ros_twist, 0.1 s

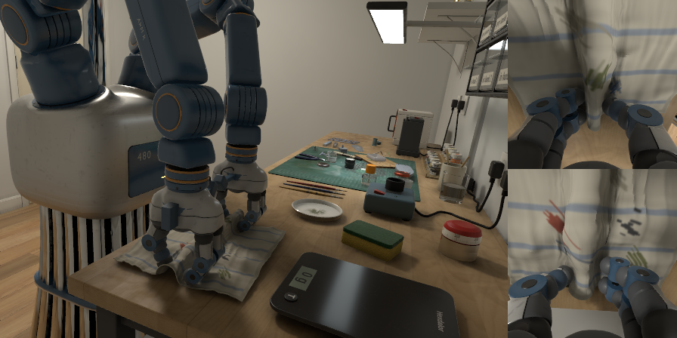R 488 -314 23, 1 -1 -100, 100 5 1, 30, tips 0 -34 115, 15 18 117, -15 19 117. L 478 -121 23, 0 0 -100, -100 -5 0, 19, tips 0 24 116, 15 -18 118, -15 -18 117. Camera 739 -691 287, -37 90 -25, 91 40 8

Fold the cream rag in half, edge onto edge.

right_twist: {linear: {x: 0.000, y: 0.004, z: 0.000}, angular: {x: 0.00, y: 0.00, z: 0.00}}
right_gripper: {position: 0.026}
right_thumb: {thumb_x: 0.000, thumb_y: 0.000, thumb_z: 0.000}
right_index: {index_x: 0.000, index_y: -0.013, index_z: 0.000}
right_middle: {middle_x: 0.000, middle_y: -0.013, middle_z: 0.000}
left_twist: {linear: {x: 0.002, y: -0.005, z: 0.001}, angular: {x: 0.00, y: 0.00, z: 0.00}}
left_gripper: {position: 0.010}
left_thumb: {thumb_x: 0.000, thumb_y: -0.016, thumb_z: 0.001}
left_index: {index_x: 0.000, index_y: 0.022, index_z: 0.011}
left_middle: {middle_x: 0.000, middle_y: 0.013, middle_z: 0.001}
